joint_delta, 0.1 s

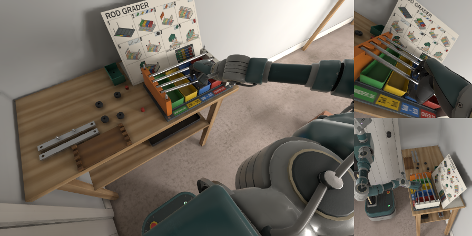R joints 93 95 -115 122 -143 31 -117, 469 -352 78, 23 12 -97, 97 -8 22, 8, tips 18 31 106, 18 64 108, 6 44 73, -10 40 64, -21 39 59. Torso joints 636. Base. Head -32 59. Camera 109 -41 562, 44 -27 -85, -53 -85 0

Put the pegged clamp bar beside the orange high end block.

R501501504502508503494501t500500500i500500500m500500501r500500502l500500500 B500500500
